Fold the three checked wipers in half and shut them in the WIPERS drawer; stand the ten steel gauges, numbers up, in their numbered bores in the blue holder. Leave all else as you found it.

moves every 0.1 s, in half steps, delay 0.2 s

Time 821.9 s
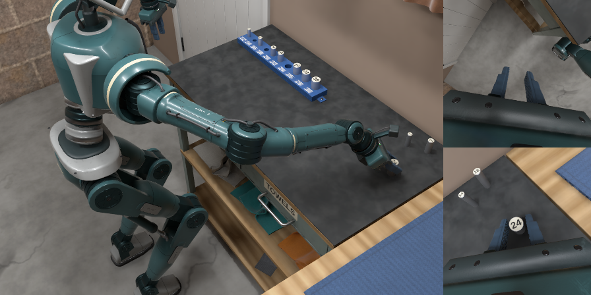C545 R607764487570571507510500401032e503703454 L427759658508600505455508411030e348699667

hold
R500500502
hold
hold
hold
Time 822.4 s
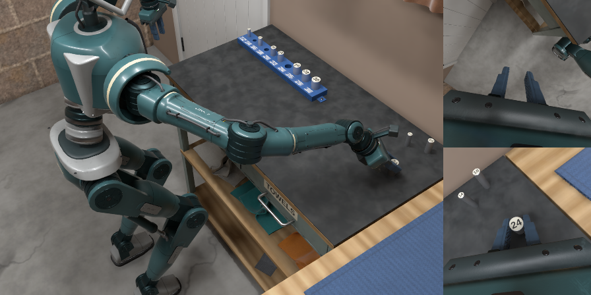C545 R607764487570571506509500400023e503702455 L427759658508600505455508411030e348699667

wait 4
R500490498500498500500
R496476501
R486460511502496498500
R470454524502492498500
R459454539500490500500
R452462555500490500500
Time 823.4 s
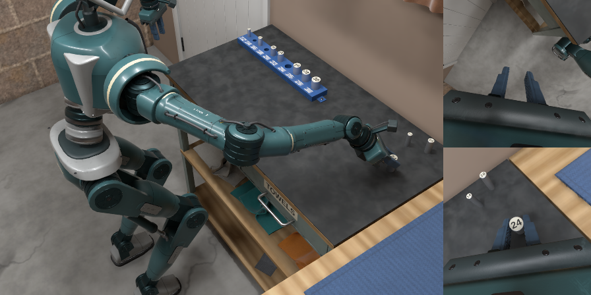C545 R604757489571570509513500401023e500701451 L427759658508600505455508411030e348699667

R452476565500490500500
R456488566500490500500
R459492569500488500500
R457494572500488500500
R458496576502488500500
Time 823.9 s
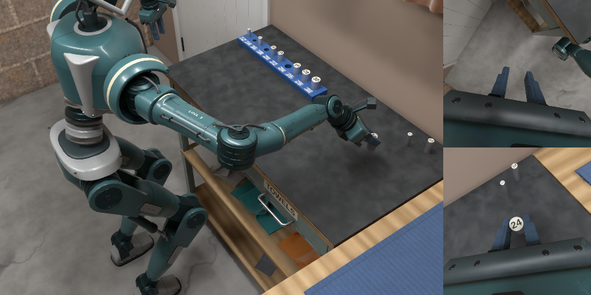C545 R592751505569570515522500402023e498700448 L427759658508600505455508411030e348699667

R457496580502488500500
R455498582500488502500e518494519
R456498584500486502500e521494524
R456496584500486500500e522496528
R454498585500486500500e520498531
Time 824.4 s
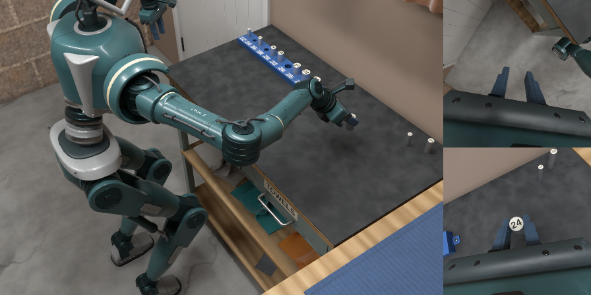C545 R581750526567571524533500406023e502699453 L427759658508600505455508411030e348699667

R453498583500488500500e524498538
R451498583500488500500e524498538
R451498583500488500500e525498542
R451498583500488500500e526500546
R451500581500488500500e524502548
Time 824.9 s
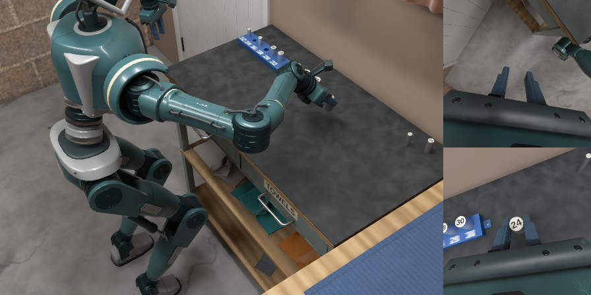C545 R568750549564571531544500410023e508699462 L427759658508600505455508411030e348699667

R451500583500488500500e523498553
R451498581500488500500
R451498581500488500500
R453498579502488500500
R455498579500490500500
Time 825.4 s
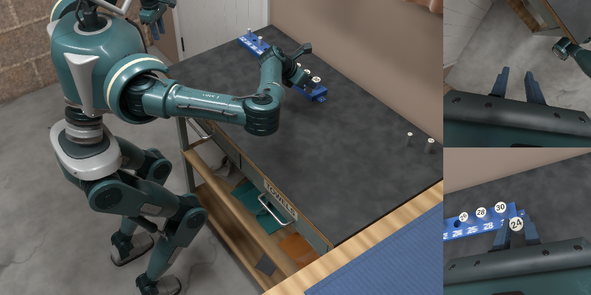C545 R555750571560571537553500415023e514699477 L427759658508600505455508411030e348699667

R457498578500490500500
R459498580500488500500
R460496584502490500500
R463494589500490500500
R472494585500492500500e501494577
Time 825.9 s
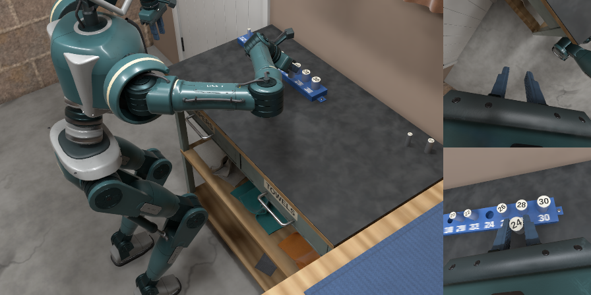C545 R544750592556570543561500421023e517699494 L427759658508600505455508411030e349699667

R486494574500492500500e495490568
R508504560502494500500e496502552
R523518544502494500500
R526528529
R522532518
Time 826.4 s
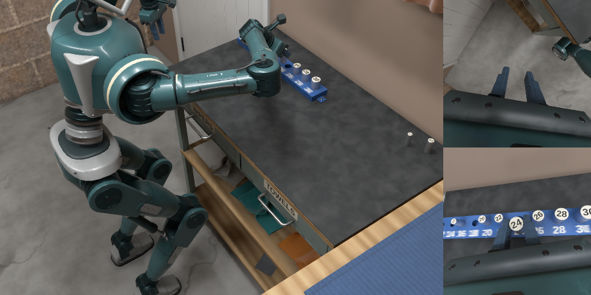C545 R543751611553571547566500425023e516700511 L427759658508600505455508411030e348699667

R512528508500498500500
R504522501
hold
hold
R500498500
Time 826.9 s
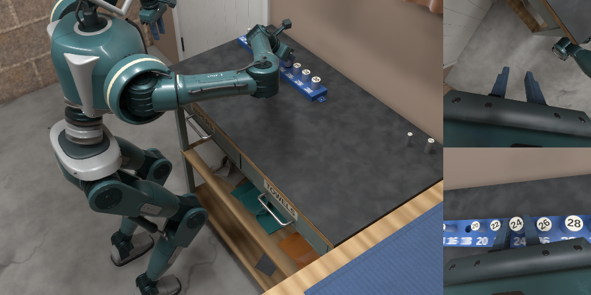C545 R546757613552571548567500426023e516703513 L427759658508600505455508411030e348699667

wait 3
R500498500
hold
hold
R500498502
R501498504
R503500504
hold
R500502500
R498502500
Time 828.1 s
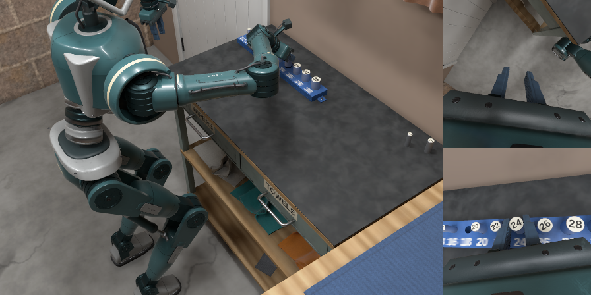C545 R546757614552571548567500426023e516703514 L427759658508600505455508411030e348699667

R498504500
hold
R500502500
R500502500
hold
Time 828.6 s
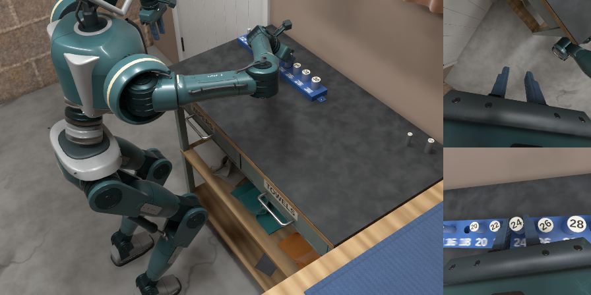C545 R546758614552571548567500426023e516704514 L427759658508600505455508411030e348699667

R500502500
R500502500
R500504498
R500504498
R500506500
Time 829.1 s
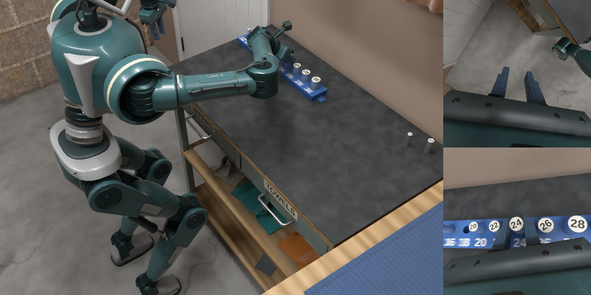C545 R546759614552571548567500426023e516704514 L427759658508600505455508411030e348699667

R500506500
R498506500
R500506500
R500506500
R500504500
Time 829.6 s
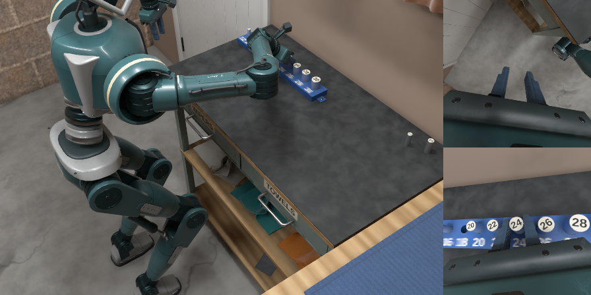C545 R546761614552570548567500426023e516705514 L427759658508600505455508411030e348699667

R500504500
R500504500
hold
R500502500
R500502500
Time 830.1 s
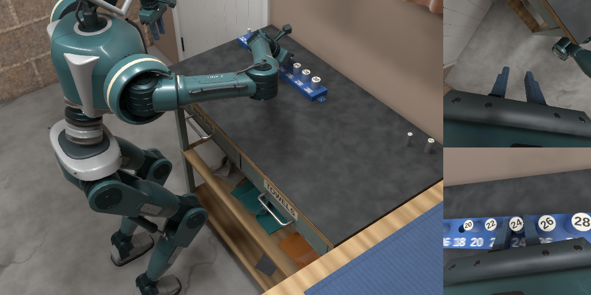C545 R546762614552571548567500426023e516706514 L427759658508600505455508411030e348699667

R500504500
hold
R500506500
R500508500
R500510500
R500500500
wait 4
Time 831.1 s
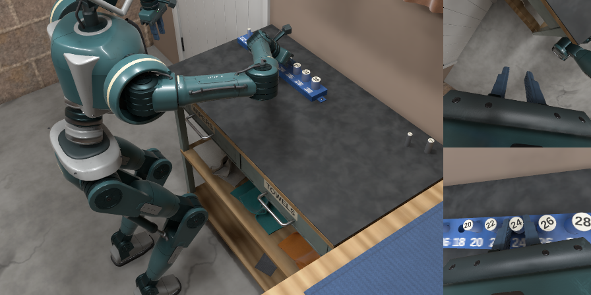C545 R546762614552570548567500426023e515706515 L427759658508600505455508411030e348699667

hold
R500500500500500500510
R500500500500500500506
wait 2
R498496498
R495490495
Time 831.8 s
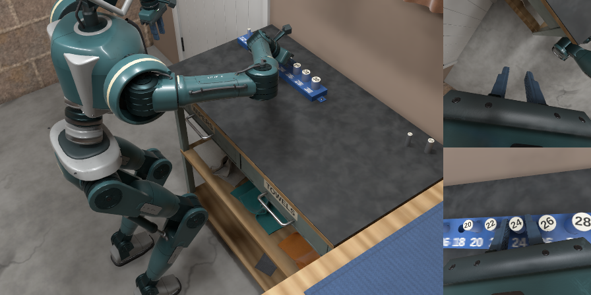C545 R546762614552571548567500426029e515706515 L427759658508600505455508411030e348699667

R490482490
R485476489
R485470487
R487470486
R490476490
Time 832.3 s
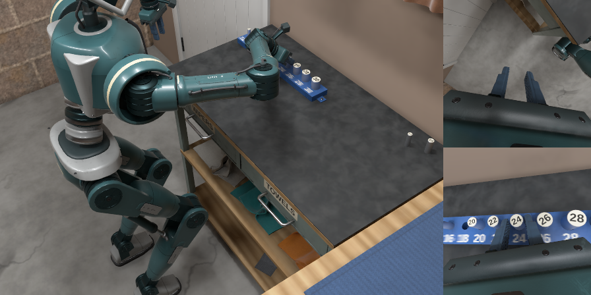C545 R544758612552570548567500426029e516703512 L427759658508600505455508411030e348699667

hold
hold
hold
hold
R502494471500504500503
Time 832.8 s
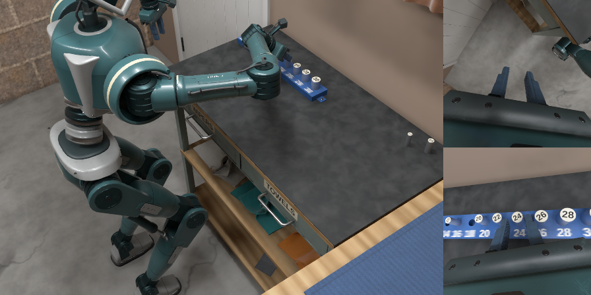C545 R542754610552570548567500426029e517702510 L427759658508600505455508411030e348699667

R505490442500508500500
R510488429500512498500
R514490428498512500500
R525494430498512500500
R537496431500510500500
R543500432500510500500
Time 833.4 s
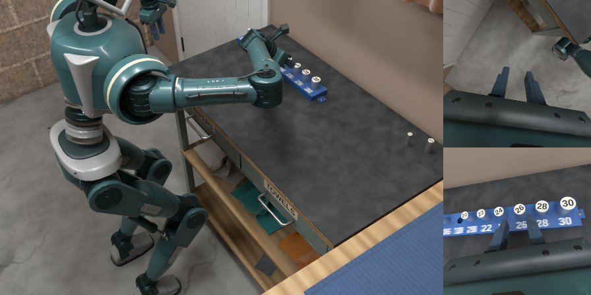C545 R544752594556571543561500420032e517700496 L427759658508600505455508411030e348699667

R545500430500512500500
R547500427500512500500
R550500425500512500500
R552500422500512500500
R552500422498512500500
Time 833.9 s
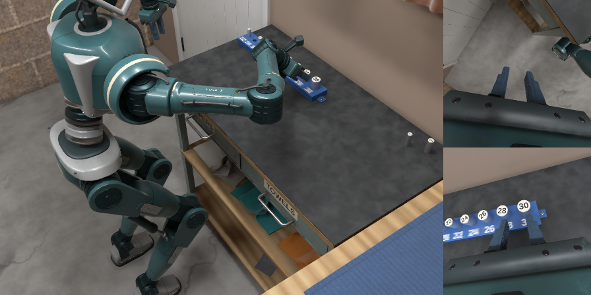C545 R556751575561570537552500415032e515700480 L427759658508600505455508411030e348699667

R552500422498514500500
R554500422500514500500e485494454
R553500420500512500500e483496456
R554498422500512500500e484498460
R558500421500514500500e485500468
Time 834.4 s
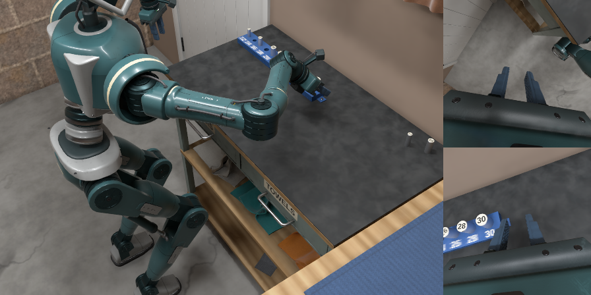C545 R570751555564571529542500409032e511699467 L427759658508600505455508411030e348699667

R562500422500514500500e486500472
R568502423500514500500e492500481
R571502427500514500500e496500491
R572502432500514498500e502500500
R572502434500514498500
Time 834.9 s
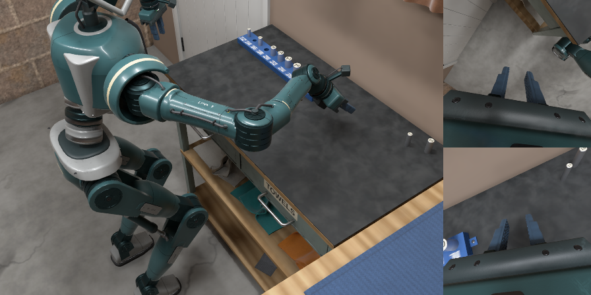C545 R587752534567571521530500405032e507699461 L427759658508600505455508411030e348699667

R570502443500514500500
R565502450500514500500
R558504462500512500500
R551506469500510500500
R547512478500508498500
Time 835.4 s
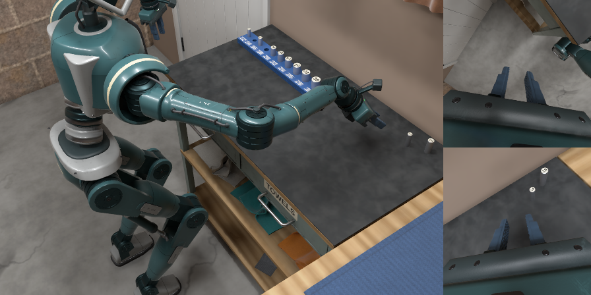C545 R605752518570571513518500402032e510700466 L427759658508600505455508411030e348699667

R544518483500506498500
R541522490500504500500
R536522495500504500500
R522514498
R508506498
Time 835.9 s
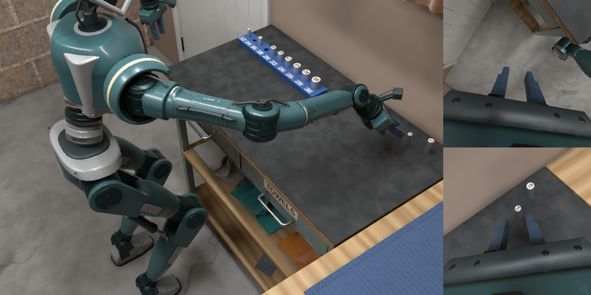C545 R617756513570571509512500401032e514703475 L427759658508600505455508411030e348699667

hold
hold
R506506501
R512510500
R515514501
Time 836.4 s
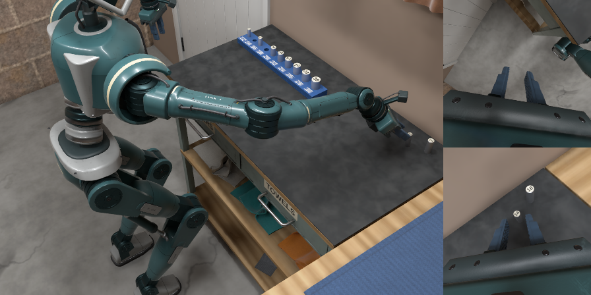C545 R619758513570570508512500401032e514704477 L427759658508600505455508411030e348699667

R515516501
R517516503
R517514503500500500490
R516514501
R514512499
